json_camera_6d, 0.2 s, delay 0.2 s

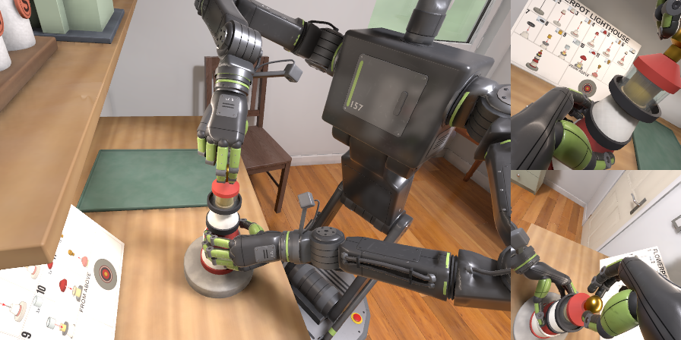R -49 0 543, -13 79 59, -9 59 -80, 26, tips 15 26 124, 24 67 125, 6 66 126, -10 40 66, -22 39 60. L -69 129 638, -63 -19 75, 76 -31 57, 60, tips 16 -10 125, 21 -83 125, 4 -87 125, -12 -93 121, -27 -83 109. Base. Camera 625, 12 -80 -59
{"right": {"position": [-0.049, 0.000, 0.543], "rotation": [0.987, 0.160, 0.009, -0.088, 0.588, -0.804], "gripper": 0.026, "thumb": [0.015, 0.026, 0.124], "index": [0.024, 0.067, 0.125], "middle": [0.006, 0.066, 0.126], "ring": [-0.010, 0.040, 0.066], "little": [-0.022, 0.039, 0.060]}, "left": {"position": [-0.069, 0.129, 0.638], "rotation": [-0.124, -0.933, -0.338, 0.763, -0.307, 0.568], "gripper": 0.060, "thumb": [0.016, -0.010, 0.125], "index": [0.021, -0.083, 0.125], "middle": [0.004, -0.087, 0.125], "ring": [-0.012, -0.093, 0.121], "little": [-0.027, -0.083, 0.109]}, "base": [0.000, 0.000, 0.000]}

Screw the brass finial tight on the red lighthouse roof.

{"right": {"position": [-0.050, 0.000, 0.543], "rotation": [0.987, 0.161, 0.009, -0.088, 0.588, -0.804], "gripper": 0.020, "thumb": [0.015, 0.025, 0.124], "index": [0.024, 0.058, 0.125], "middle": [0.006, 0.063, 0.125], "ring": [-0.010, 0.040, 0.066], "little": [-0.021, 0.039, 0.060]}, "left": {"position": [-0.069, 0.132, 0.641], "rotation": [-0.128, -0.932, -0.340, 0.764, -0.311, 0.565], "gripper": 0.045, "thumb": [0.012, -0.043, 0.118], "index": [0.020, -0.066, 0.123], "middle": [0.004, -0.077, 0.124], "ring": [-0.012, -0.088, 0.121], "little": [-0.027, -0.082, 0.109]}, "base": [0.000, 0.000, 0.000]}
